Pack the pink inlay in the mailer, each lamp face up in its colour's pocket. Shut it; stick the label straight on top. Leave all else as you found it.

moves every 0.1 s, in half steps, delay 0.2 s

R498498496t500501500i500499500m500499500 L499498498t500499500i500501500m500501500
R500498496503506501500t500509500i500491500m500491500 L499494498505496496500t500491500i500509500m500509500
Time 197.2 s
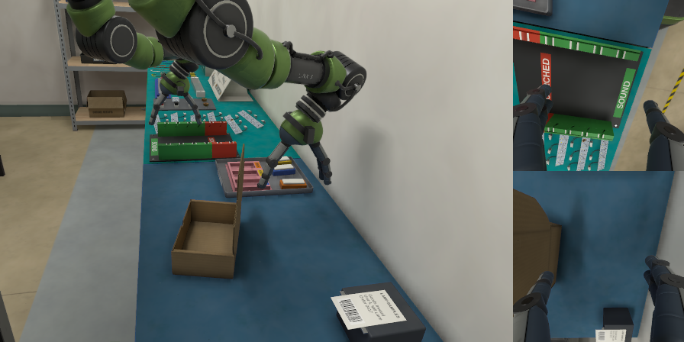C526 R529595441500600500595500532126t500425646i512574647m488574647e485513391 L443606553500600500405500469126t500575645i512426647m488426647e418535484

R503496492506516504500t500512500i500488500m500488500 L500488496509488491500t500488500i500512500m500512500
R503494488510530506500t500511500i500489500m500489500 L504484494516480483500t500489500i500511500m500511500
R505492482511540510500t500510499i500490499m500490499 L505478493521474479500t500489500i500511500m500511500
R503490479514544511500t500511500i500489500m500489500 L508476489524468475500t500489500i500511500m500511500
R504488476515548513500t500511500i500489500m500489500 L510474489525466473500t500489500i500511500m500511500
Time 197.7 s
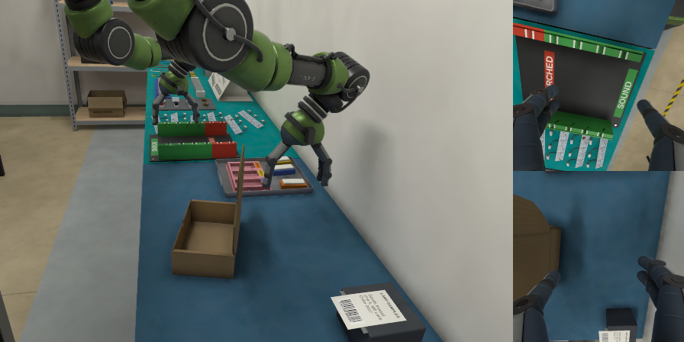C526 R530594441498600503597501523107t500437646i512561647m488561647e485516387 L443605553505600505407506463108t500563646i512438647m488438647e415537480

R504488476515548513500t500512500i500488500m500488500 L512474488525464473500t500499500i500500499m500500499
R504488476515548513500t500511500i500489500m500489500 L515476484525464473500t500491500i500507500m500507500
R504486476515548513500t500511500i500489500m500489500 L517478481523462473500t500497500i500504500m500504500
R503486474517548512500t500511500i500489500m500489500 L520480477521462474500
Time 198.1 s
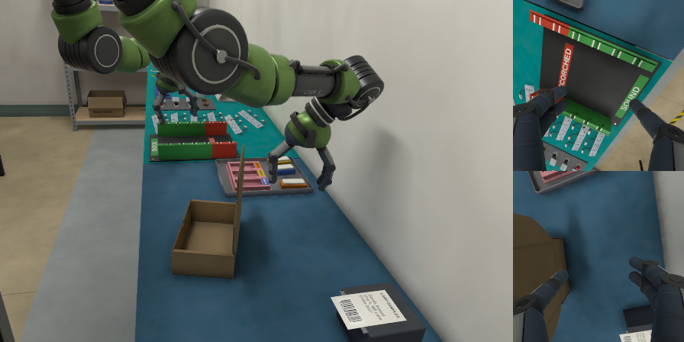C526 R530593438494599510600506501084t500448646i512550647m488550647e484520381 L445601552515597518416522450088t500553646i512448647m488448647e412540474

R502484472517550512500t500504500i500497500m500497500 L525480474519460475500t500495500i500505500m500505500
R501484470517550512500t500514498i500489499m500489499 L529482468516458477500t500484499i500512500m500512500
R499482470515550513500t500502500i500498500m500498500 L537486462512456479500t500495500i500504500m500504500
R500480467515548513500t500513498i500490499m500490499 L541492456508454480500t500504500i500497500m500497500
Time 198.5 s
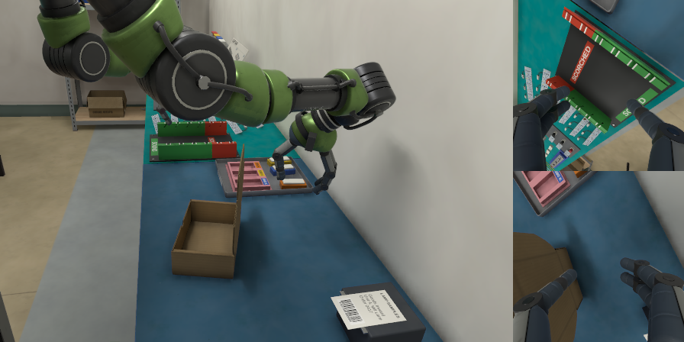C526 R531591434491597522595515472061t500461646i512539647m488539647e479528371 L449598549523591535434541437078t500548646i512453647m488453647e407543463

R499476465515548513500t500497500i500501500m500501500 L545496451502452481500
R498474463517548512500i500501500m500501500 L548498448498452483500
R497474461517548512500 L549500445493452486500
R494472461517548512500 L550502443490452489500
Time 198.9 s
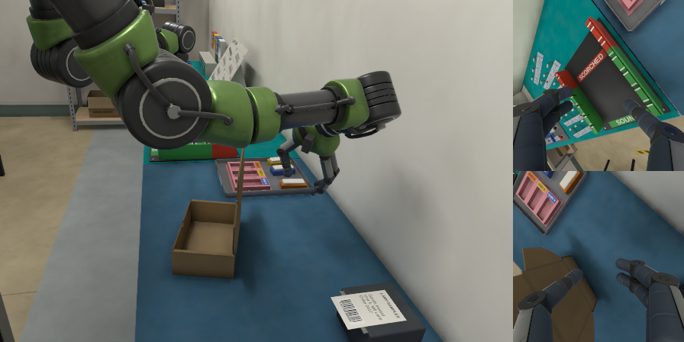C526 R531588430492595531585523453045t500469645i512532646m488532646e474532365 L455597544523587544454550427076t500547646i512454647m488454647e405543459

R493472459517548512500 L549506441485452492500
R493470459517550512500 L549510441480454492500
R493470459517550512500 L549510441477454493500
R492470460517550512500 L547510442475456494500
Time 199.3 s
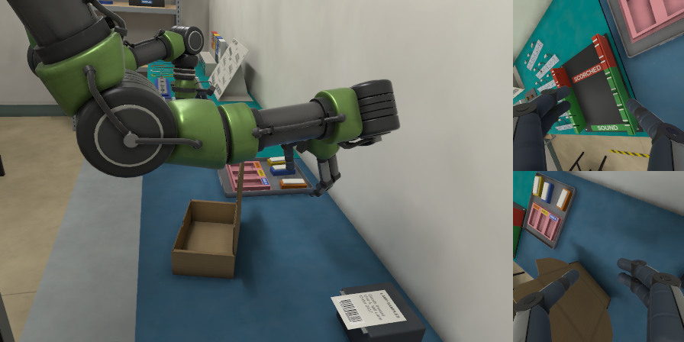C526 R531584425495591541568533435054t500464645i512535646m488535646e466537357 L462597536516587546478549415080t500549646i512452647m488452647e405544456

R493470457517548512500 L548508443474456497500
R491470458517548512500 L548510443474456497500
R492468455517548512500 L546510444472456498500
R490468456515548513500 L546508444471458496500
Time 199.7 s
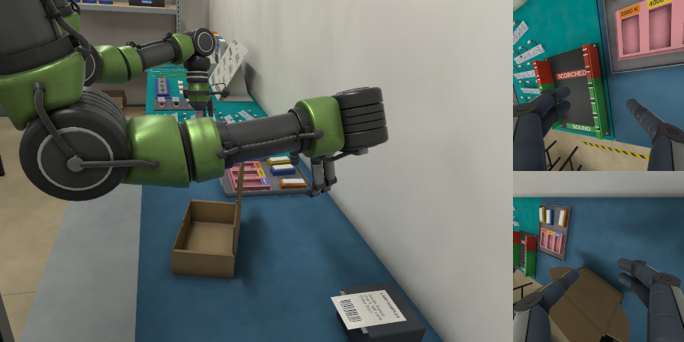C526 R530579418502587550543544421054t500464645i512535646m488535646e453542349 L471599525507593536504536407080t500549646i512452647m488452647e408543458

R490468456514548511500 L545508445471458496500
R491468458516550510500 L545508445471458496500
R491468458516550510500 L545508445470458499500
R492468455517550512500 L545506445470458497500
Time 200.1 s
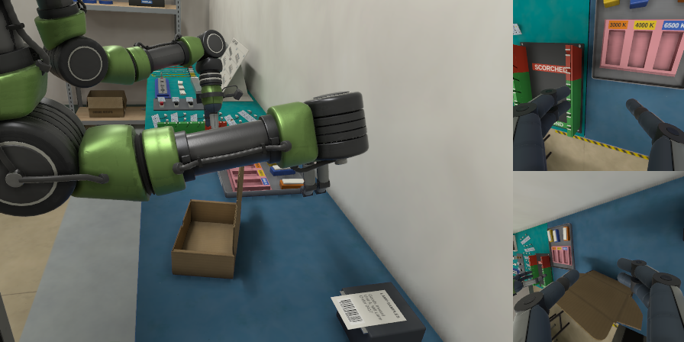C526 R529574411510583555519553417054t500464645i512535646m488535646e441544345 L478601516502597523527522406080t500549646i512452647m488452647e411543460

R492466455517548512500 L540506450472460498500
R492466455517548512500 L535506454474464497500
R490466456517548512500 L527504465481474498500
R490468456517548512500
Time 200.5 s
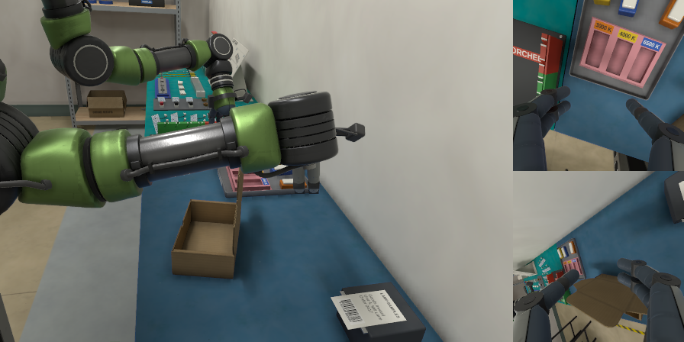C526 R528569405521579558493560421054t500464645i512535646m488535646e430544343 L485602508499600508547508412080t500549646i512452647m488452647e413542461

R490468461514546511500
R492472464513542509500
R493478472510532506500
hold
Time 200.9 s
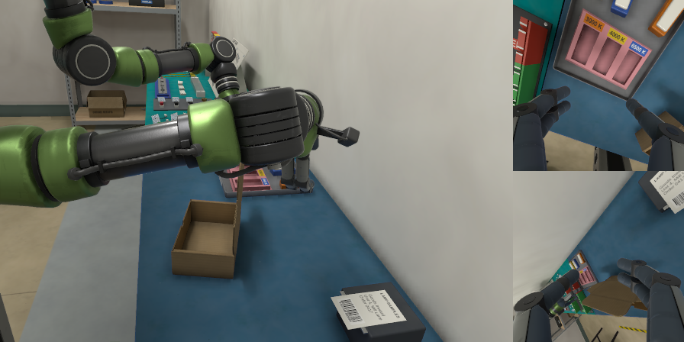C526 R527564398530575558470566431054t500464645i512535646m488535646e419543341 L488603504499600501555502416080t500549646i512452647m488452647e414542462

hold
R498498496
R499498498
hold
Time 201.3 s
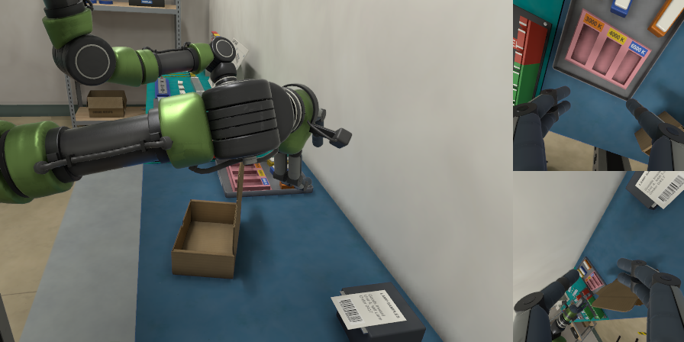C526 R527562395535574557461567437054t500464645i512535646m488535646e415542341 L488603504499600501555502417080t500549646i512452647m488452647e414542462

hold
hold
hold
R497498499 L496498497
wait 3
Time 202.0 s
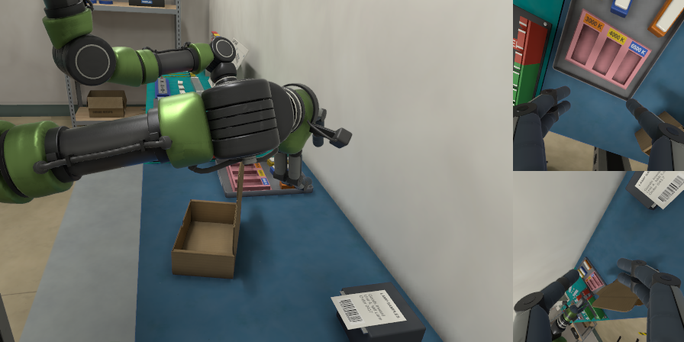C526 R527561395535574557461567437054t500464645i512535646m488535646e415542341 L488603504499600501555502416080t500549646i512452647m488452647e414542461

hold
B499504496
B496514485
B492528470
B489541455
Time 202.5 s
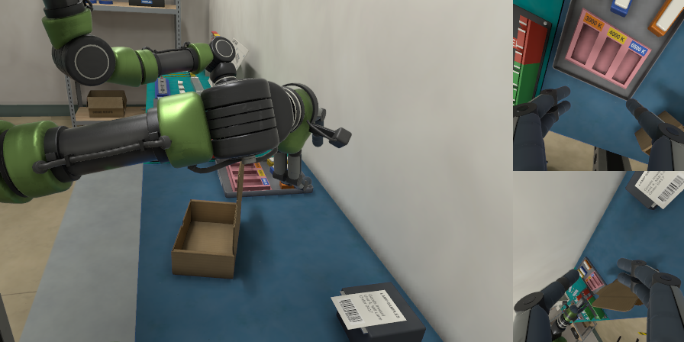C526 R527561395536574557461567437054t500464645i512535646m488535646e413542342 L488603504499600501554502416080t500549646i512452647m488452647e414542463

B487552444
B486559437
B485562434
R502500499 B485561435
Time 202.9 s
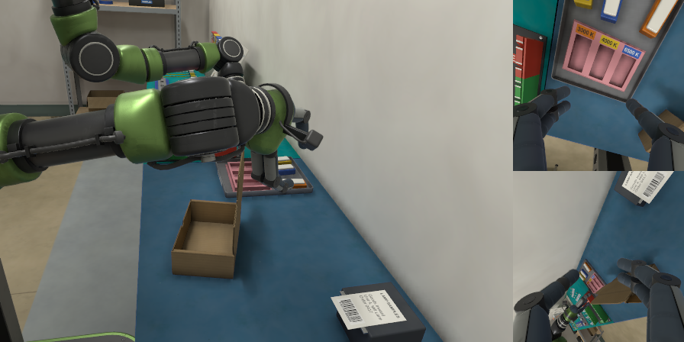C526 R516561393543574552453567443054t500464645i512535646m488535646e395542358 L493603506499600502543502410080t500549646i512452647m488452647e414542477

B487556440
B489547449
B491535461
B494522476
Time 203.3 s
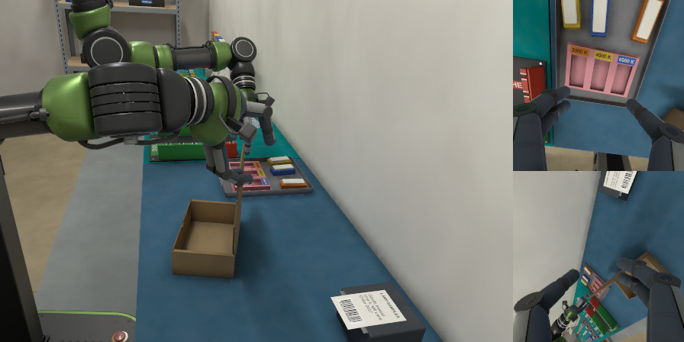C526 R504561394551574544444567451054t500464645i512535646m488535646e382542375 L499603509500600501528501404080t500549646i512452647m488452647e416542490

hold
hold
hold
hold
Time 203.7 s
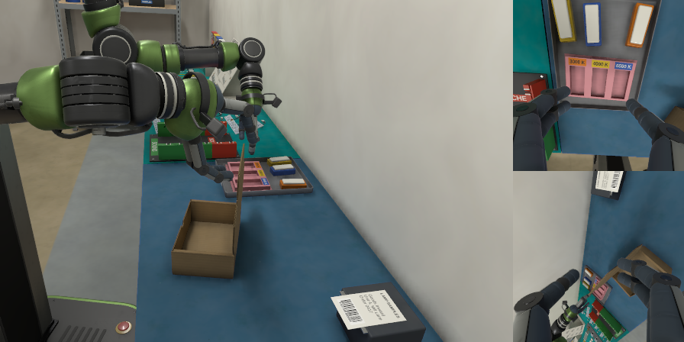C526 R498561395554574540440567456054t500464645i512535646m488535646e375542385 L502603510500600501520501402080t500549646i512452647m488452647e418542497

hold
hold
hold
hold
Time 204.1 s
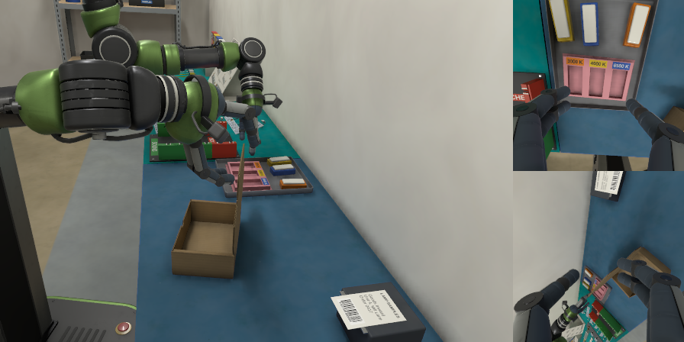C526 R499561394554574540440567456054t500464645i512535646m488535646e375542385 L503603509500600502520502402080t500549646i512452647m488452647e418542497

hold
hold
R499506499e500506500 L499506499e500506500
R497520500e500520500 L497520500e500520500
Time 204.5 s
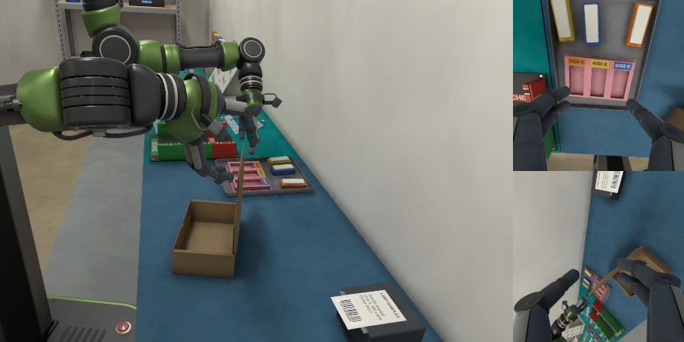C526 R499561394554574540440567456054t500464645i512535646m488535646e375542385 L502603510500600502520502402080t500549646i512452647m488452647e418542497

R497536500e500538500 L497536500e500536500
R497544500e500546500 L497542500e500546500
R499538499e501542499 L499538499e500542500
hold
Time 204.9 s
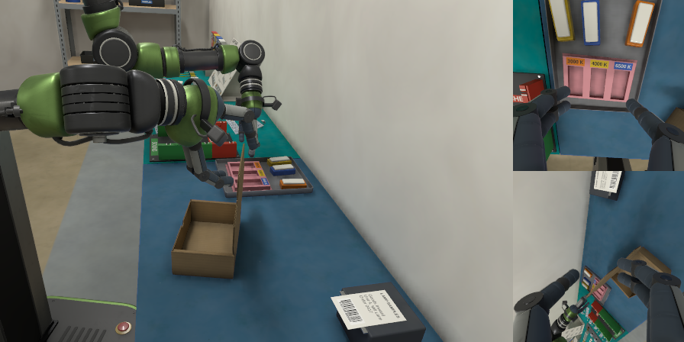C526 R498565394554574540440567456054t500464645i512535646m488535646e375546385 L502606510500600502520502402080t500549646i512452647m488452647e418546497

hold
hold
R497500500
hold
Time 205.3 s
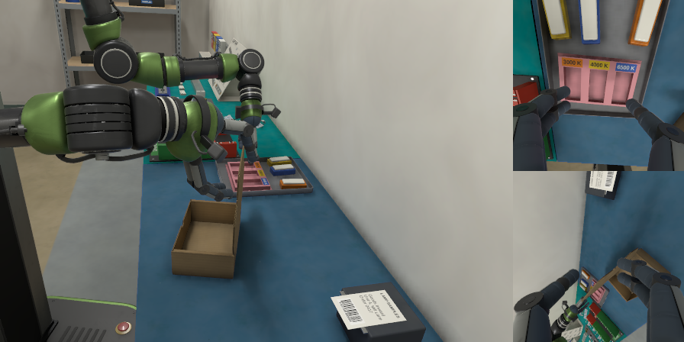C526 R499569394554574540440567456054t500464645i512535646m488535646e375550385 L502610509500600502520502402080t500549646i512452647m488452647e418549497

hold
L497526503
L496554504
L495578506
L494582503
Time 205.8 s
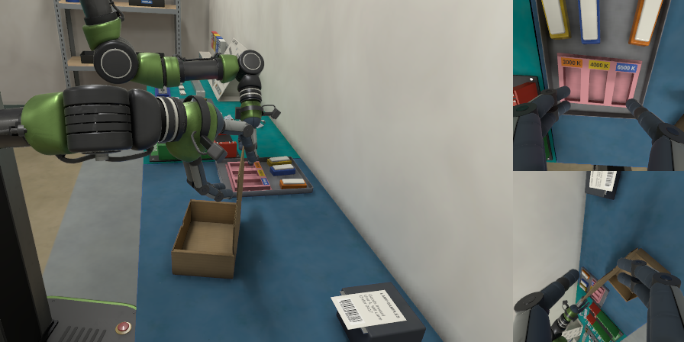C526 R498569394554574540440567456054t500464645i512535646m488535646e375550385 L502612510500600502520502402080t500549646i512452647m488452647e418549497

L496570502
L497554500
L499532499
L499516499
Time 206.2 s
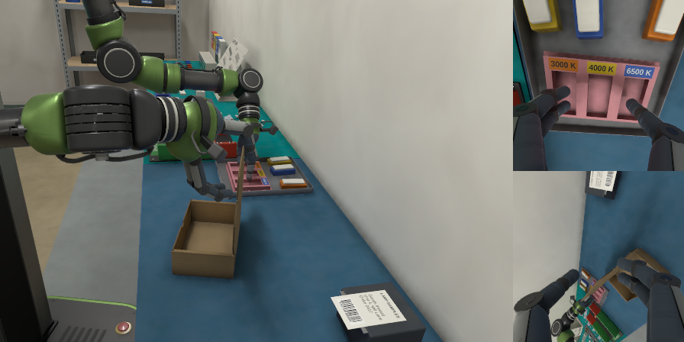C526 R499569394554574540440567456054t500464645i512535646m488535646e375550385 L502625510499600501520502402080t500549646i512452647m488452647e420549498

hold
hold
hold
L497500500t500493500i500508500m500508500
L496500499500498500500t500499500i500501500m500501500
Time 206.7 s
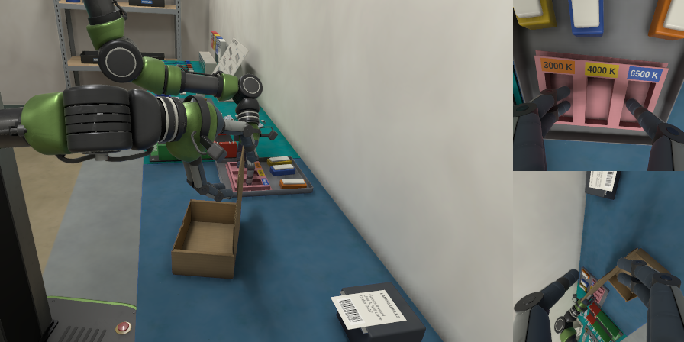C526 R498569394554574540440567456054t500464645i512535646m488535646e375550385 L502627510500600501520501402080t500549646i512452647m488452647e420549498

Lt500495500i500504500m500504500
Lt500491499i500506499m500506499
Lt500490499i500507500m500507500
L499498499t500490499i500508500m500508500
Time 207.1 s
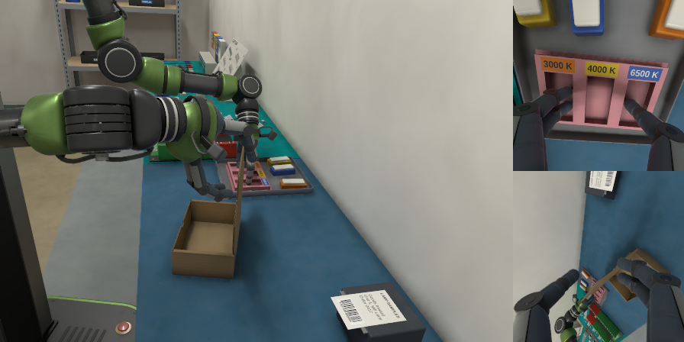C526 R498569394554574540440567456054t500464645i512535646m488535646e375550385 L502627510500600501521501402071t500545646i512456647m488456647e420549498

L494480495t500491499i500509499m500509499
L487460488500502500500t500491499m500509499
L464440465500506497500t500491499i500508499
L441430440498510496500m500507500
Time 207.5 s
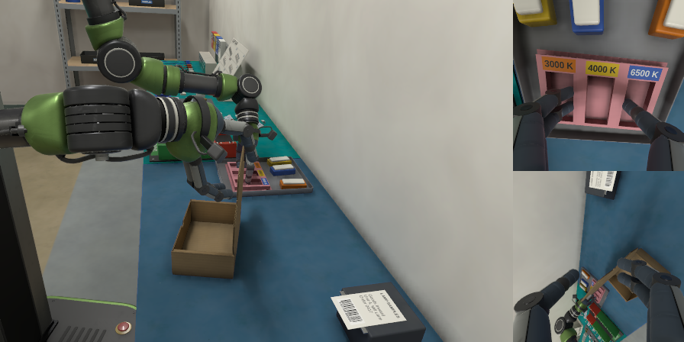C526 R499569394554574540440567456054t500464645i512535646m488535646e375550385 L501625510500600501521501402066t500542645i512459646m488459646e419549498

L421434414500512494500
L412444398500514494500
L410454388500514494500
L414460381500514494500
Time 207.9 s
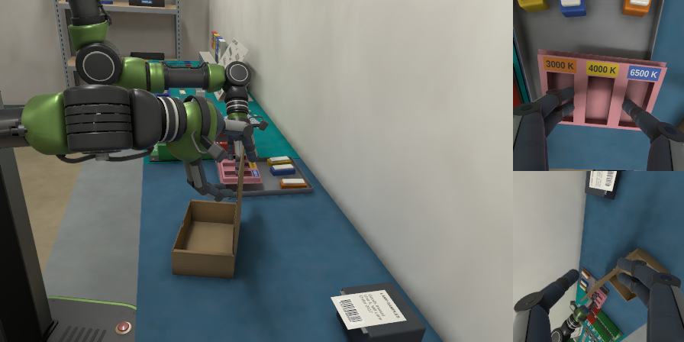C526 R498569394554574540440567456054t500464645i512535646m488535646e375550385 L493616501502600501516501401064t500541645i512460646m488460647e409551494

L425466374500514494500
L436472368498514493500
L451478361498512493500
L464484356498510490500
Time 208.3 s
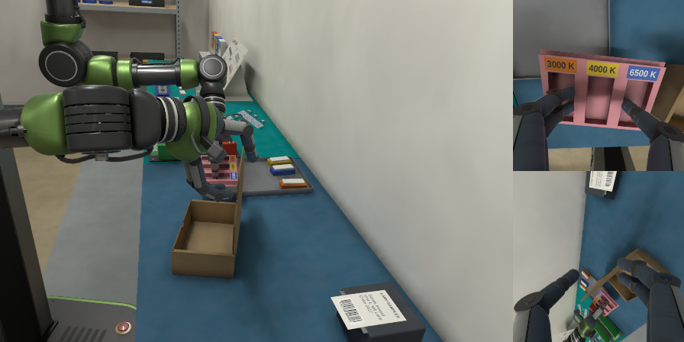C526 R498569394554574540440567456054t500464645i512535646m488535646e375550385 L479610479506600502508501400063t500541645i512460646m488460647e389551490

L475490352498510490500
L482494351500508489500
L492496349500508489500
L499500350500508489500
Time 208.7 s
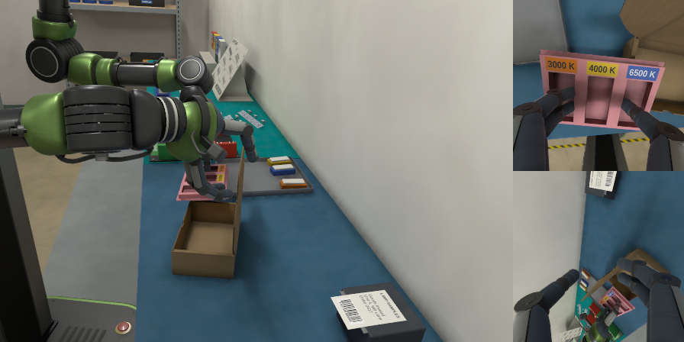C526 R498569394554574540440567456054t500464645i512535646m488535646e375550385 L474608457510599502502501400062t500540645i512461646m488461647e384550494

L517502361498508490500t500494500i500505500
L533506378498506490500t500495500i500504500m500505499
L547506413498504493500m500504499
L550506448t500496500
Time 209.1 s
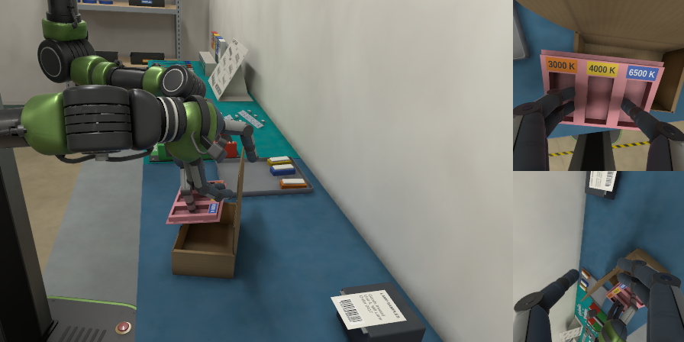C526 R498569394554574540440567456054t500464645i512535646m488535646e375550385 L476608435516599502498502400062t500540645i512461646m488461647e392551494

L536502476i500503500m500503500
L519500491
Lt500493500i500505500m500505500
Li500506499
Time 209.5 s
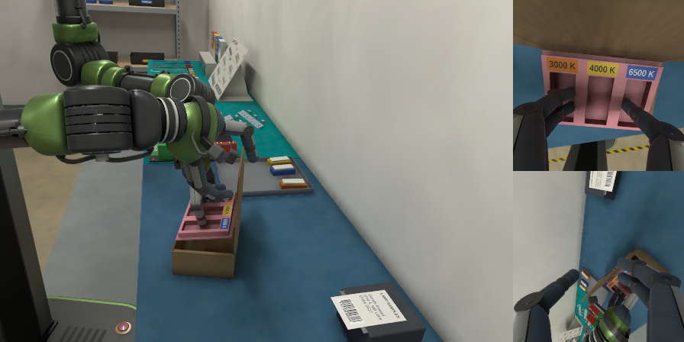C526 R499569394554574540440567456054t500464645i512535646m488535646e375550385 L483609428518598501497502400062t500540645i512461647m488461646e400551490

Lt500493499m500506499
L500498500
hold
Lt500495500i500504500m500504500
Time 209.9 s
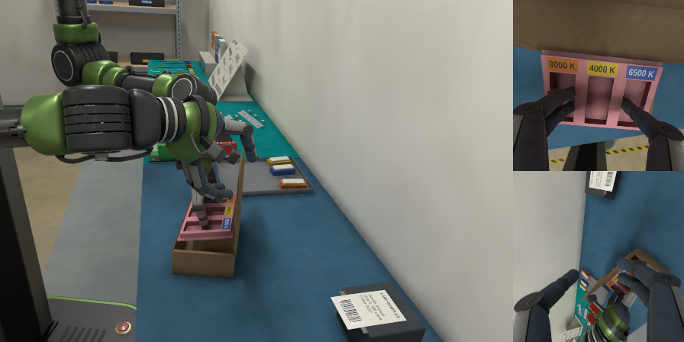C526 R498569394554574540440567456054t500464645i512535646m488535646e375550385 L483609428518598501497501400061t500540645i512462646m488462646e400551490

hold
L500498503t500496500i500503500m500503500
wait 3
L497514497
L497532494
L497550494
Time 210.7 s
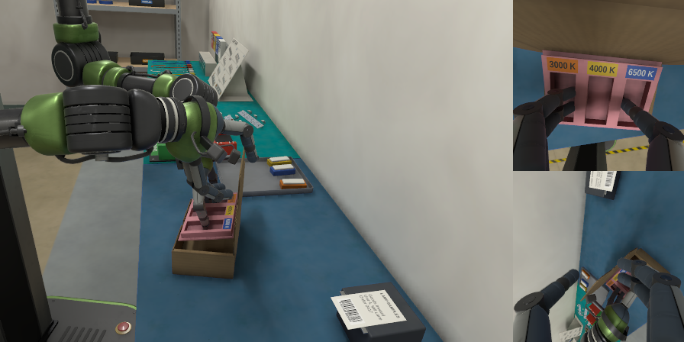C526 R498569394554574540440567456054t500464645i512535646m488535646e375550385 L483610428518598501498501400062t500540646i512461647m488461646e400551490

L498558496
L499562499
L499562499
L497558500
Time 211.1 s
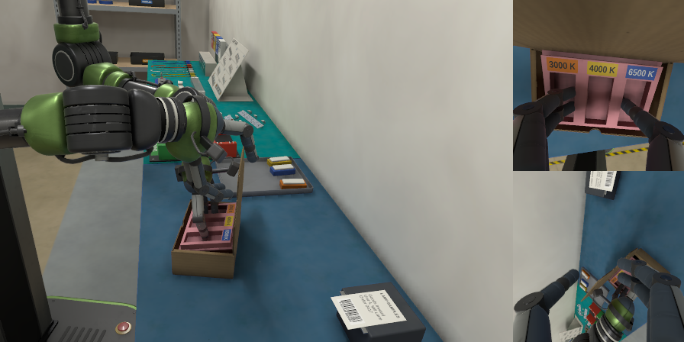C526 R498569394554574540440567456054t500464645i512535646m488535646e375550385 L483617427518598501498501400062t500540646i512461647m488461646e401551490

L497548500
L499532501
hold
Lm500504500
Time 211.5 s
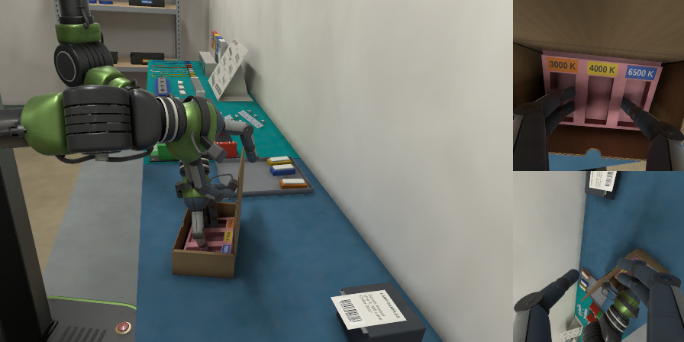C526 R498569394554574540440567456054t500464645i512535646m488535646e375550385 L483626427518598501497501400062t500540646i512461647m488461646e402551489

Lt500495499i500504499
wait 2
Lt500497500i500502500m500502500
Lt500500501i500500501m500500501
Lt500502500i500498500m500498500
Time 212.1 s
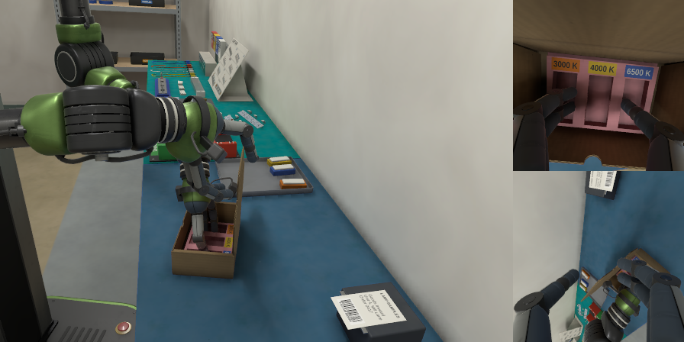C526 R498569394554574540440567456054t500464645i512535646m488535646e375550385 L483627427518598501497502400062t500540645i512462646m488461646e402551489

Lt500503500i500497500m500497500
Lt500504500i500496500m500496500
Lt500507500i500492500m500492500
Lm500491500
Li500495500m500492500
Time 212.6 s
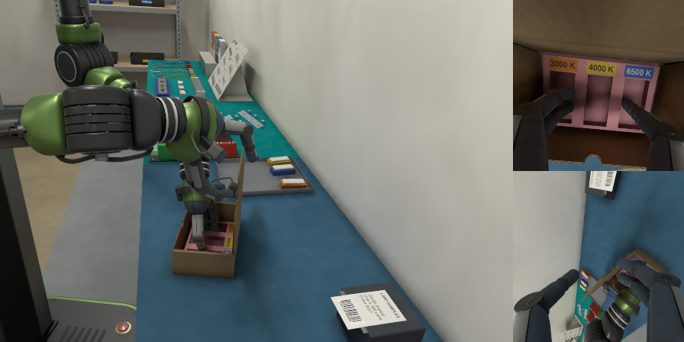C526 R498569394554574540440567456054t500464645i512535646m488535646e375550385 L483627427518598501497502400067t500543646i512459647m488459646e402551489

Lm500493500
hold
hold
hold
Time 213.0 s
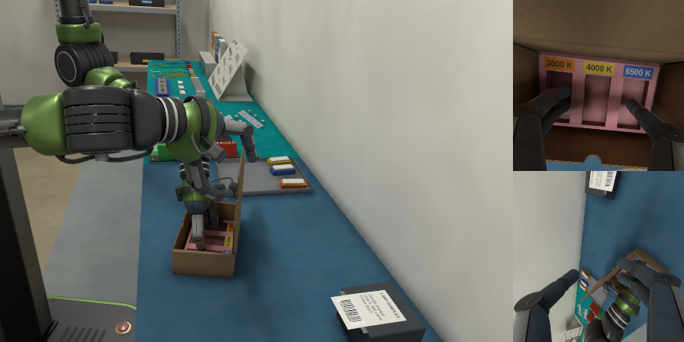C526 R498569394554574540440567456054t500464645i512535646m488535646e375550385 L483627427518598501497502400080t500549646i512453647m488451646e402551489

Lm500499500
hold
L497482500m500500501
L496450502
L493416507m500502500
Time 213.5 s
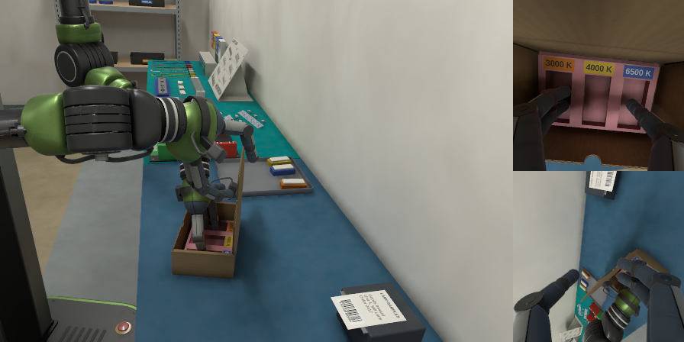C526 R499569394554574540440567456054t500464645i512535646m488535646e375550385 L483627427518598501497502400081t500549646i512453647m488450646e402551489

L490394523
L490402553500498497500m500502500
L493428588m500501500
L500460619503496497500
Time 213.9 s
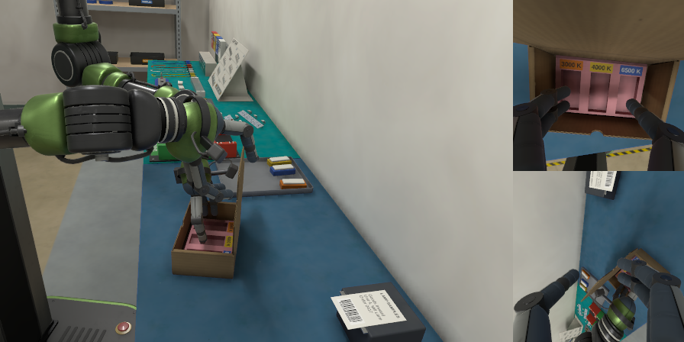C526 R498569394554574540440567456054t500464645i512535646m488535646e375550385 L482613430518598501497501400080t500549646i512452647m488451647e398551491

L507484634503496497500
L515496641503494497500
L523502641503494497500
L532504640504494498500
